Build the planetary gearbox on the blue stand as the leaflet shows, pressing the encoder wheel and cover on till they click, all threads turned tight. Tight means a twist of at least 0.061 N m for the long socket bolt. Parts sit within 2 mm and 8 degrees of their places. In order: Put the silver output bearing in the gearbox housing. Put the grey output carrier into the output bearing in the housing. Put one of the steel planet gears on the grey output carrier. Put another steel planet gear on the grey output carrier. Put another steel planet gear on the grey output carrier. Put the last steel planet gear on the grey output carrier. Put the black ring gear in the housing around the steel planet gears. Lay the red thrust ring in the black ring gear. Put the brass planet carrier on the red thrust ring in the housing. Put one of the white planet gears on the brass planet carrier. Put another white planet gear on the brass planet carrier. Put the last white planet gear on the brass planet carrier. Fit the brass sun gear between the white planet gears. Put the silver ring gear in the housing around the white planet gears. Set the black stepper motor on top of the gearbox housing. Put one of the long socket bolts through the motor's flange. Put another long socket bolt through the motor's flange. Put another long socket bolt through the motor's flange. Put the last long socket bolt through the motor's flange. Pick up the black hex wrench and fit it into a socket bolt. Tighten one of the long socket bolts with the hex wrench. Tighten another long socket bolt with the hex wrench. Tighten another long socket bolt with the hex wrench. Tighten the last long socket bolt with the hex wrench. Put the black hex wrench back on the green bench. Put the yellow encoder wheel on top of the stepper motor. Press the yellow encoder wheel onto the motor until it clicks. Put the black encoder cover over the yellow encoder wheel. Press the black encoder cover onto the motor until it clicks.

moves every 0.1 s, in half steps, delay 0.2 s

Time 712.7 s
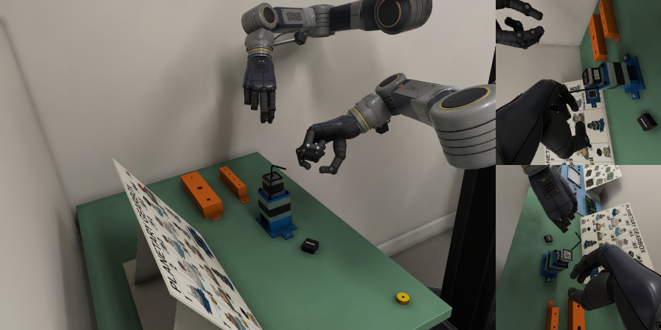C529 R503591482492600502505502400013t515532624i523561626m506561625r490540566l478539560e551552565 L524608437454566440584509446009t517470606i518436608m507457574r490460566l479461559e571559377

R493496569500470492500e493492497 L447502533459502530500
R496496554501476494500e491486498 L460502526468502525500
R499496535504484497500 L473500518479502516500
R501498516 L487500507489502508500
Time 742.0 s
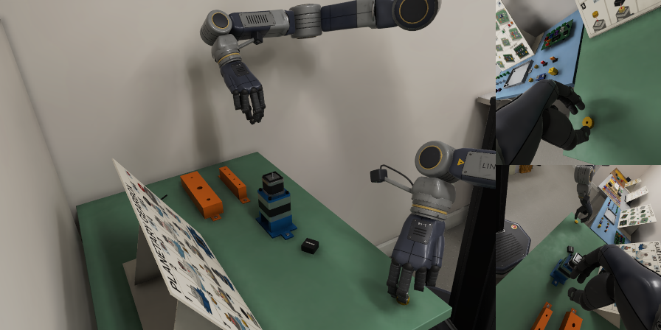C529 R491592485501600500550499413013t515532624i523561626m506561625r490540566l478539560e537548550 L560643385500600500555501583030t515475624i524430625m506430625r490460565l479461559e616577343

R445502523502516502500
R466500513500510502500
R485500505
hold
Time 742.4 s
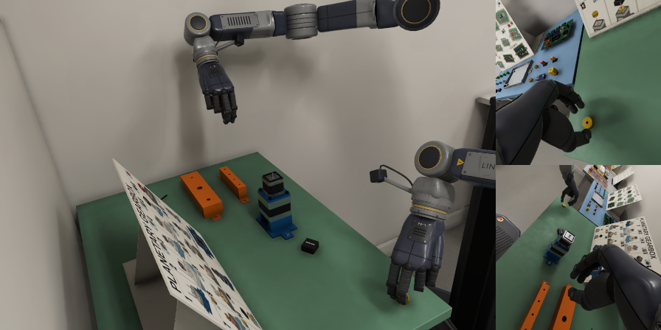C529 R477593491501600500537500407013t515532624i523561626m506561625r490540566l478539560e533547543 L560643385500600500555500583036t515479624i524428625m506428625r490459566l478461560e616577343

hold
R504498501500500502500
L502500500
L504502499
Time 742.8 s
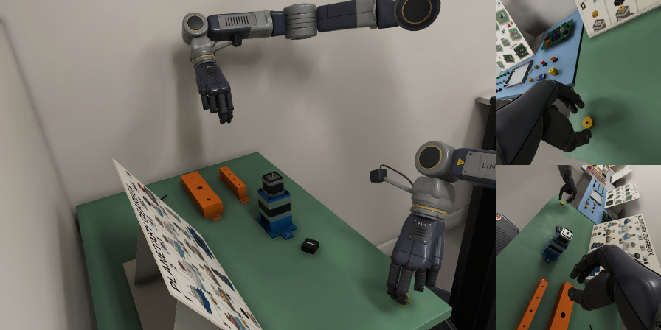C529 R475593491500600500537500407013t515532624i523561626m506561625r490540566l478539560e533547541 L560643385500600500555500583036t515479624i524428625m506428625r490459566l478461560e616577343

R502500500 L504502497
hold
hold
L502500500
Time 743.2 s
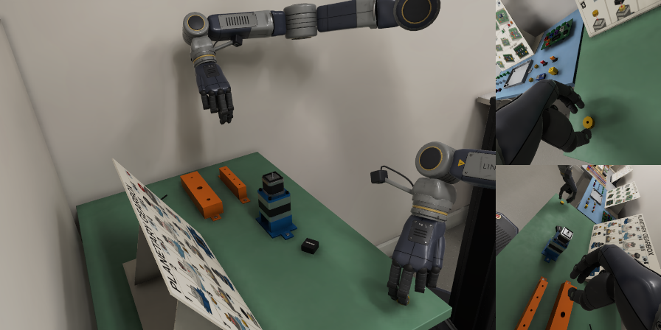C529 R475594491500600500537500407013t515532624i523561626m506561625r490540566l478539560e533547542 L560643385500600499555500583036t515479624i524428625m506428625r490459566l478461560e617576343

hold
L502504500
L500514502502500500500
L501524504
L502524502
L502520500
